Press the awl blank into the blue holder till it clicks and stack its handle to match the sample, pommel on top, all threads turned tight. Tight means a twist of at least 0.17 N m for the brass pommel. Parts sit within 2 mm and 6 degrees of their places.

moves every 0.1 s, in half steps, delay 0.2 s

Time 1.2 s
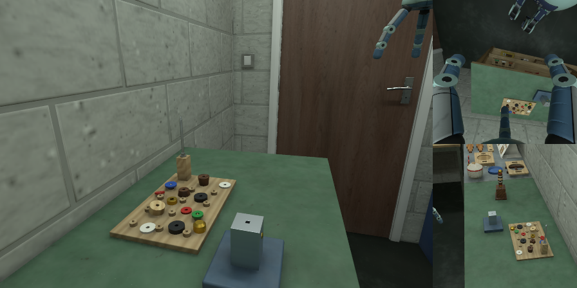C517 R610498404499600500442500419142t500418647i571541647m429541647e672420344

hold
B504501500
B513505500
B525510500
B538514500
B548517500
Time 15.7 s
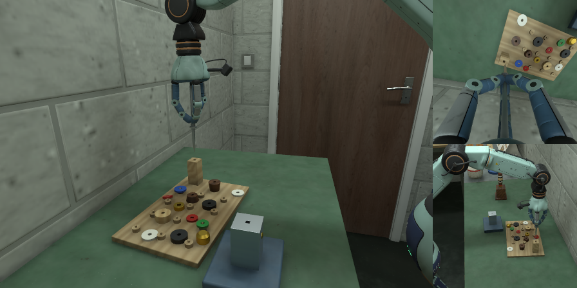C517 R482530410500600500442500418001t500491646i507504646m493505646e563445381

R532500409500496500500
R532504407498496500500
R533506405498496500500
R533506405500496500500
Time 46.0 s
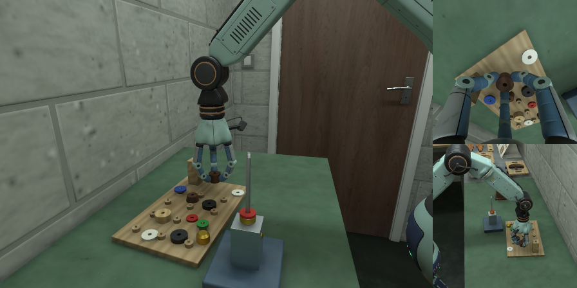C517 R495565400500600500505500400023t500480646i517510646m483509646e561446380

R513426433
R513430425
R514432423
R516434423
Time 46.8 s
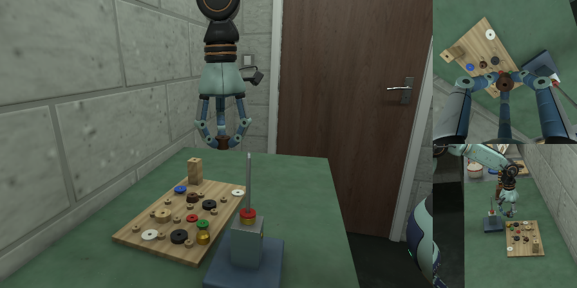C517 R500534370500600500505500400023t500480646i517510646m483509646e579431365

R516448413
R517458411
R516470415
R513484425
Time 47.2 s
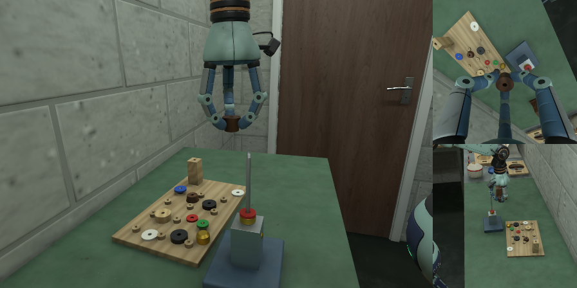C517 R504521351500600500505500400023t500480646i517510646m483509646e586427360

R509494440
R507500456
R504502476
R501500494500500500500
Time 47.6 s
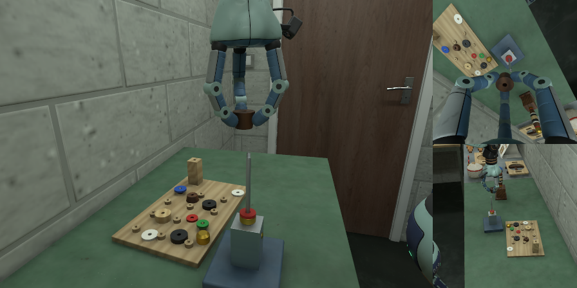C517 R507518336500600500505500400023t500480646i517510646m483509646e587427357

R500500500i491494496
hold
R500504502
R501522504
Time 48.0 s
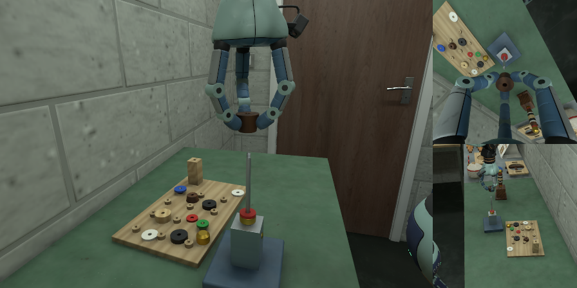C517 R507518334500600500505500400023t500480646i517510646m483509646e587427357

R504538507
R505534505i490494495m509494496
R501524502
R500518500
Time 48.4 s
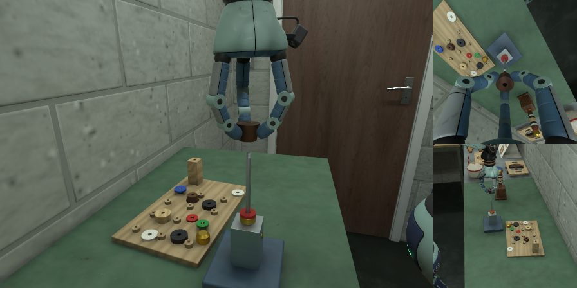C517 R508524335500600500505500400023t500480646i518509646m483509646e585427357

R500520500
R500530500
R500542500
R500556500
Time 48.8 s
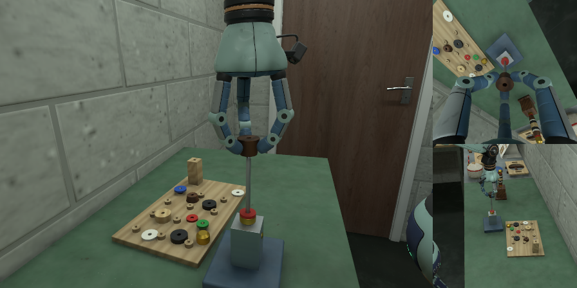C517 R508528335500600500505500400023t500480646i517509646m483509646e583428356

R500566500
R500566500
R498558500
R500544500
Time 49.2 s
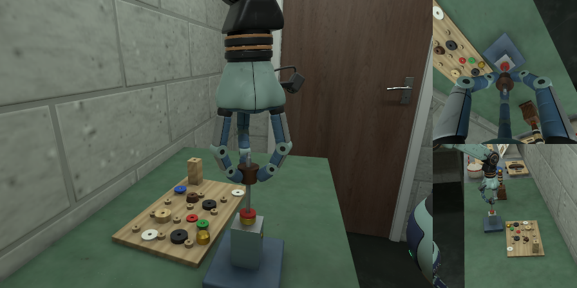C517 R508541335500600500505500400023t500480646i517510646m483509646e577431355

R500530500t500506498i493496497m508496497
R500516500t500502499i497498499m503499499
Rt500499500i501501500m499501500
Rt500497500i502502500m497501500
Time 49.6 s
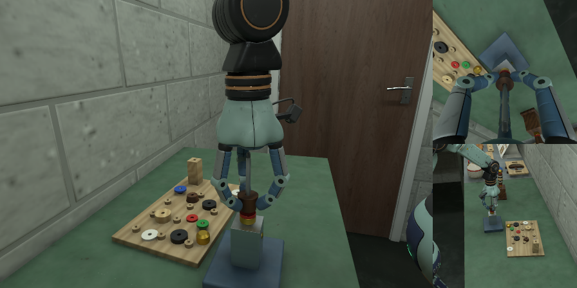C517 R508550335500600500505500400024t500480646i517510646m483509646e574433354

Rt500495500i504502500m496502500
hold
Ri503501500m497502500
Ri502501500
